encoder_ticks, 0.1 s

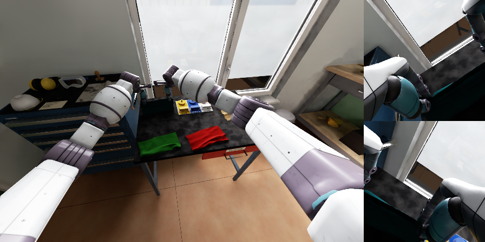R joints 94 19 -69 64 41 -66 45, 977 -52 908, 0 0 -100, 100 1 0, 0, tips 21 39 153, 29 59 154, 6 59 153. L joints 81 18 -43 65 28 -71 28, 976 133 892, -1 0 -100, -100 1 1, 2, tips 21 -48 153, 30 -67 155, 6 -74 153. Torso joints 465. Base. Head -10 45. Camera 204 -14 1427, 70 -12 -71, -17 -99 0
3116,2262,1268,2771,2514,1301,2557,0,21,39,153,29,59,154,6,59,153,2971,2254,1563,2791,2371,1243,2371,2,21,-48,153,30,-67,155,6,-74,153,465,0,0,2048,1935,2561

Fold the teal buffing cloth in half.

3118,2262,1269,2770,2516,1299,2555,0,22,48,151,29,54,152,6,58,153,2972,2254,1564,2793,2371,1239,2371,0,23,-60,149,30,-58,151,6,-74,153,465,0,0,2048,1937,2560
